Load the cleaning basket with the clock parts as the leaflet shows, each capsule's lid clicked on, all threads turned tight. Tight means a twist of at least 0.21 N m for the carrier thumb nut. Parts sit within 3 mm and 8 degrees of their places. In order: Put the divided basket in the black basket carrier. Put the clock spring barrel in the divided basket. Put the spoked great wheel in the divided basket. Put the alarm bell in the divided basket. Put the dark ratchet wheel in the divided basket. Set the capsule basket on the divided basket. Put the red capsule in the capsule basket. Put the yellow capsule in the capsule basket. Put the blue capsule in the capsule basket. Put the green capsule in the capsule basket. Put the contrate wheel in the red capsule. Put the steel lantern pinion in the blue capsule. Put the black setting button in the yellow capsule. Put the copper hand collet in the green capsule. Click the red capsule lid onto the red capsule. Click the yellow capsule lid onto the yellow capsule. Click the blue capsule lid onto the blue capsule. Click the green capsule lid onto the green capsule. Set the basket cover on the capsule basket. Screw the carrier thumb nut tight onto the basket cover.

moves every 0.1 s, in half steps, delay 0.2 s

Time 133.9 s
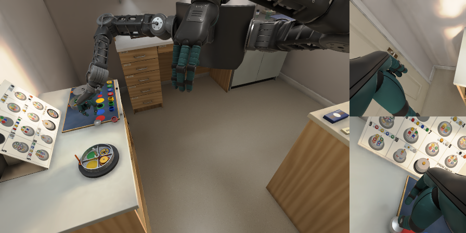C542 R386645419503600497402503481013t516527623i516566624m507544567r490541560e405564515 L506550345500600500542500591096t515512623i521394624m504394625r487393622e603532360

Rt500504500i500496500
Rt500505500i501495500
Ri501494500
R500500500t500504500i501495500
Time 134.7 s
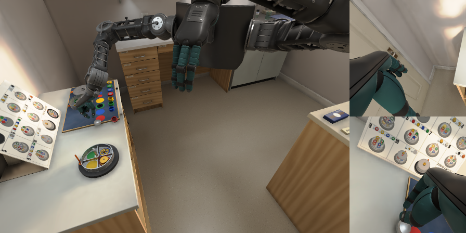C542 R387645416503600498401503486000t515535624i516557626m506544575r490540566e404572509 L506550345500600500542500591096t515512623i521394624m504394625r487393622e603532360

R500500510500510502500t500485500i499518500
R499500521501524504500t500479500i499525500
R500502527503532503500i499520499
R500502527503534503500
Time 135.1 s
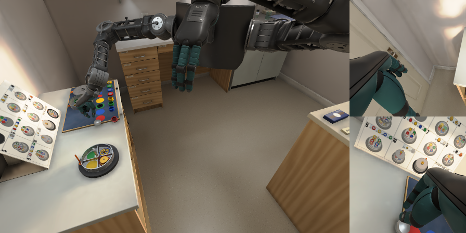C542 R387645417502600498400502491009t515529625i516563626m506544575r490540566e404572509 L506550345500600500542500591096t515512623i521394624m504394625r487393622e603532360

R500504525503534505500
R500508525503534505500
R500512523501536506500
R501514520501534506500
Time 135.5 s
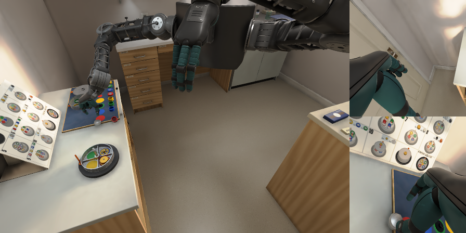C542 R387645423498600500401498516029t515516624i515577625m506544575r490540566e403574508 L506550345500600500542500591096t515512623i521394624m504394625r487393622e603532360

R500522516503532505500
R500530515503530503500
R500538510502522501500
R499542504
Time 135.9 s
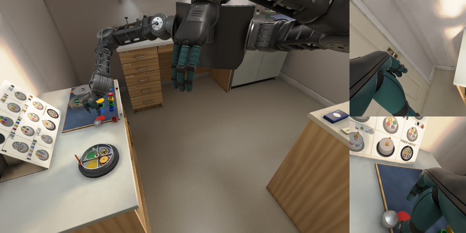C542 R386649427495600502408494539029t515516624i515577625m506544575r490540566e404579505 L506550345500600500542500591096t515512623i521394624m504394625r487393622e603532360

R500532502
R500514502
R500502500
hold
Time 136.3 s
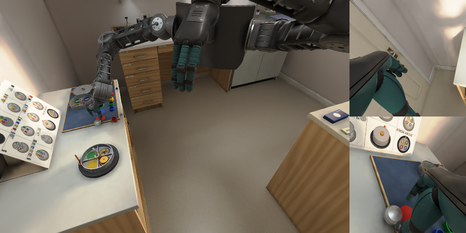C542 R387656428495600503411494546029t515516624i515577625m506544575r490540566e404584502 L506550345500600500542500591096t515512623i521394624m504394625r487393622e603532360

hold
R499512494
R497530488
R499538488
R500534492
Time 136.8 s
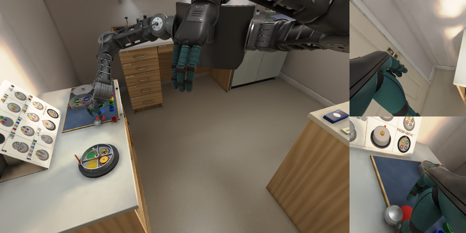C542 R386657428495600503411494545029t515516624i515577625m506544575r490540566e404585502 L506550345500600500542500591096t515512623i521394624m504394625r487393622e603532360

R500522498
hold
hold
hold
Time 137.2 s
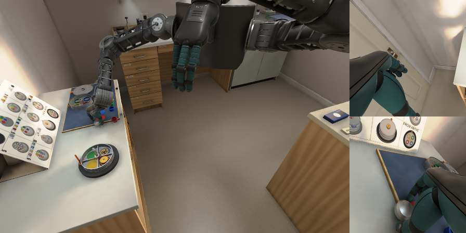C542 R386664426495600503411494545029t515516624i515577625m506544575r490540566e405589499 L506550345500600500542500591096t515512623i521394624m504394625r487393622e603532360

Ri500501500
Rt500506500i500496500
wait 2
R502502501500500500500t500504500i500495500
Rt500504500
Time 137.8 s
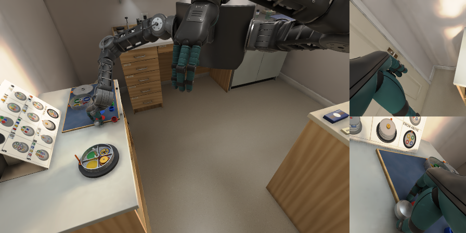C542 R386664426494600503411493545025t515520624i515576625m506544575r490540566e405589499 L506550345500600500542500591096t515512623i521394624m504394625r487393622e603532360

Rt500504500i500495500
Rt500501500i500498500
Rm500500499r500500499
Rm500500498
R500502500t500502499i500496499r500500498
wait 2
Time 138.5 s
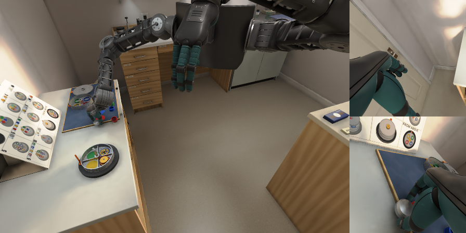C542 R386664426494600503411493545021t515523625i515575626m506544573r490540565e405589499 L506550345500600500542500591096t515512623i521394624m504394625r487393622e603532360

Rm500500499
hold
R502502500
R502504500
R502506500
hold
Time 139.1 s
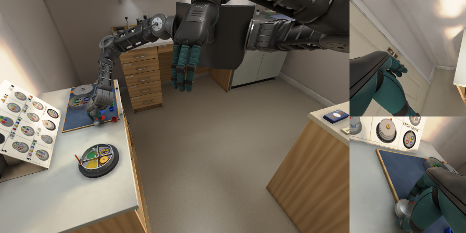C542 R386664426494600503411493545021t515523624i515575625m506544572r490540564e405589499 L506550345500600500542500591096t515512623i521394624m504394625r487393622e603532360

hold
Rt500503500i501495500
Rt500505500i501493500m500500498r500501498
R502502501t500506499m500500497
R502500501i501493499m500500497r500500497
R502496500i501492499m500500497r500500497
R502490500r500501498
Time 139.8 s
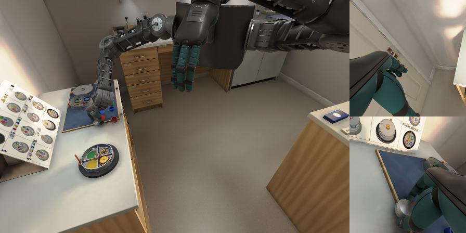C542 R386664426494600504411493545020t515524624i515574626m506544570r490541562e406589499 L506550345500600500542500591096t515512623i521394624m504394625r487393622e603532360

R500474498
R500458494
R505446472
R513442445
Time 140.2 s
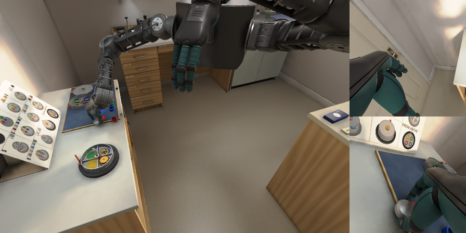C542 R386661426494600504411493545020t515523624i515573626m506544567r490542560e405588500 L506550345500600500542500591096t515512623i521394624m504394625r487393622e603533360

R519452421501500498500e502526434
R522464408503500495500
R523470402503500495500
R525474401503500495500e515516402
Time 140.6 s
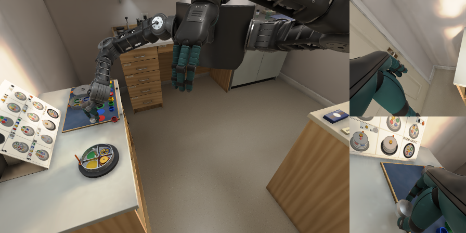C542 R389650416495600504411494545020t515523624i515573626m506544567r490542560e405590492 L506550345500600500542500591096t515512623i521394624m504394625r487393622e603532360

R525474403e508484401
R523472403501500498500e510468399
R523472402501500496500e516468401
R525474401503498495500e527472401
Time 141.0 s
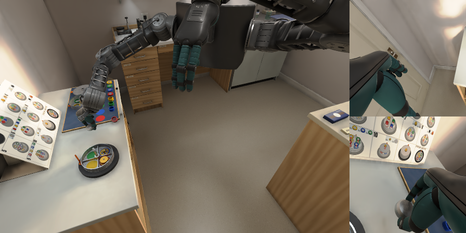C542 R394645395498600506411496545020t515523624i515573626m506544567r490542560e408593471 L506550345500600500542500591096t515512623i521394624m504394625r487393622e603532360

R525474401503498495500e537478402
R525476403e546482404
R524496407500500498500
R520520417500500498500
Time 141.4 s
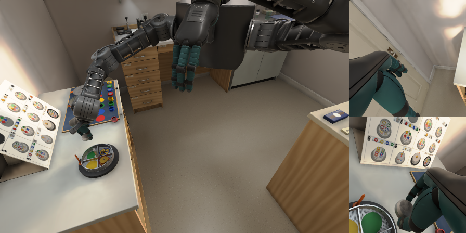C542 R399639374501600508411498545020t515523624i515573626m506544567r490542560e413587450 L506550345500600500542500591096t515512623i521394624m504394625r487393622e603532360

R513550445
R506568476
R501568498
R498552500
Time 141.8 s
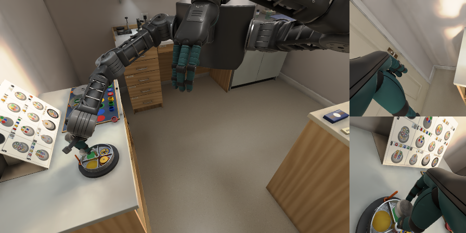C542 R404642357503600509411499545020t515523624i515573626m506544567r490542560e426586433 L506549344500600500542500591096t515512623i521394624m504394625r487393622e603533360

R498528499
R500510500
hold
hold
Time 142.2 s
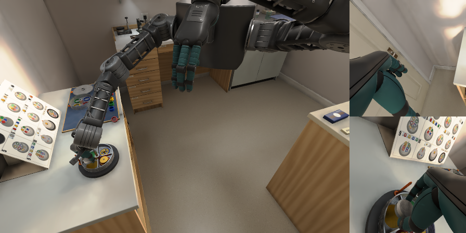C542 R404653357503600509411499545020t515523624i515573626m506544567r490542560e429590431 L506550345500600500542500591096t515512623i521394624m504394625r487393622e603533360

R501518498
R505534495
R505538495
R501530498
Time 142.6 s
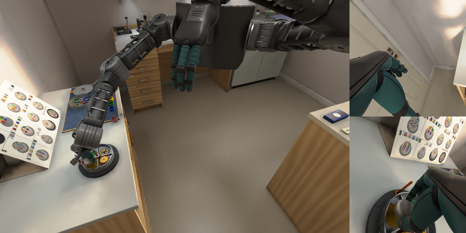C542 R404654357503600508411499545020t515523624i515573626m506544567r490542560e430591431 L506550345500600500542500591096t515512623i521394624m504394625r487393622e603533360

R498516500t501506499i500494499m500500499r500500499
R502508501
hold
Rt500504499i500496499m500500501
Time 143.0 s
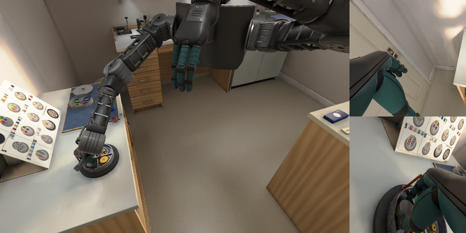C542 R405661356503600508411499545020t515524624i515573626m506544567r490542559e432593430 L506550344500600500542500591096t515512623i521394624m504394625r487393622e603533360

R500500500t500503500r500500501
R500498500t500501500i500499500m501500500r500500501
R500494500t500499500i500501500m500500499r500500499
R500490500r500500499
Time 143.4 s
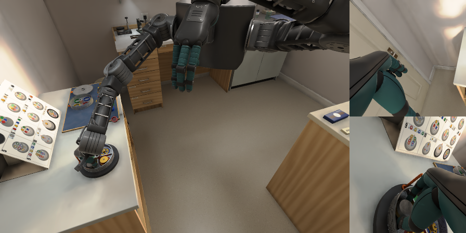C542 R405661356503600508411499545020t516523624i515573625m506544567r490542559e433593430 L506550344500600500542500591096t515512623i521394624m504394625r487393622e603533360

R500486500
R500478502
R500470502e486482503
R497454505t499499500i500499500m500500504r500499503
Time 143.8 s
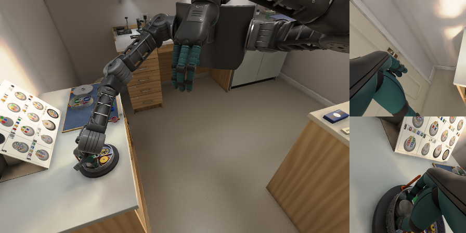C542 R405659356503600508411499545022t516522624i515575625m506544566r490542559e432593430 L506550345500600500542500591096t515512623i521394624m504394625r487393622e603533360

R497442511m500500506r500499505
R493442522m500500506r500499505
R493446529m500500502r500499504
R491456531m500500502
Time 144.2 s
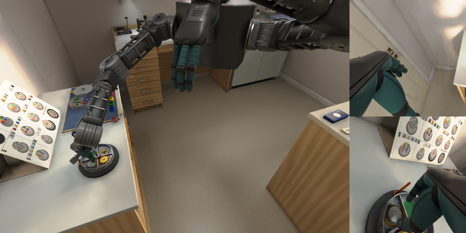C542 R405650357503600508411499545022t516522624i515574625m506544570r490541561e428589432 L506550344500600500542500591096t515512623i521394624m504394625r487393622e603532360

R494468526t500499500m500500502r500500502
R498484515502500500500
hold
hold
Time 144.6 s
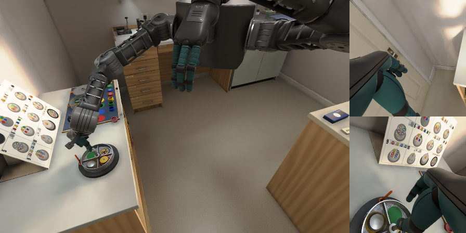C542 R403640363502600508411499545022t515521624i515574625m506543573r490540565e421587439 L506550345500600500542500591096t515512623i521394624m504394625r487393622e603532360

hold
hold
Rt500496501i500504501
Rt500487502i500515502
Rt500476500i500523500
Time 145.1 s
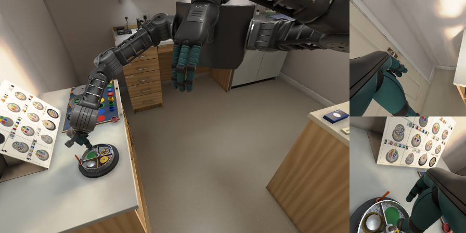C542 R403640364503600509411498545023t515521624i515574625m506543574r490540566e420587439 L506550345500600500542500591096t515512623i521394624m504394625r487393622e603532360

Rt500474498i500524497
Rt500480497i501517497
hold
Ri500502499
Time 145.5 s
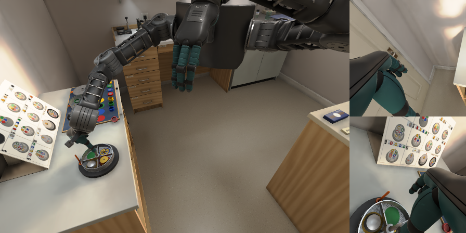C542 R403640364503600509411498545063t515494625i515601625m506543574r490540566e420587439 L506550345500600500542500591096t515512623i521394624m504394625r487393622e603532360

hold
R499502504t500505501i500495501
R493504522500494500500t500512501i500488500
R487508547498488500500t500514501
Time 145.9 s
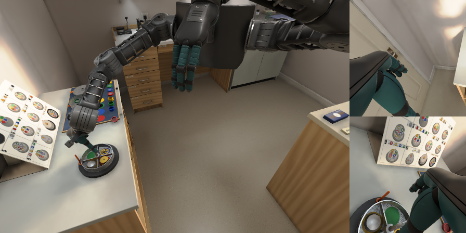C542 R403640364503600509411498545069t515488623i515601625m506543574r490540566e420587439 L506550345500600500542500591096t515512623i521394624m504394625r487393622e603532360

R479512573498482500500t500512497i500494497
R477516588498478499500t500511491i500491486e445498602
R475518597498474499500t501513483i501489483e447488616
R473518599498472500500i501490486
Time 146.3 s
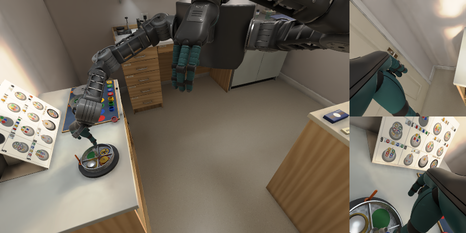C542 R400642375501600508407499535046t515505623i515588624m506543574r490540566e414588450 L506550345500600500542500591096t515512623i521394624m504394625r487393622e603532360

R474518601500470500500t500511491i501490494
R473516599498468499500t500510497i501490499
R473516599498468499500t501512499i501495500
R474518601498468499500i501495500
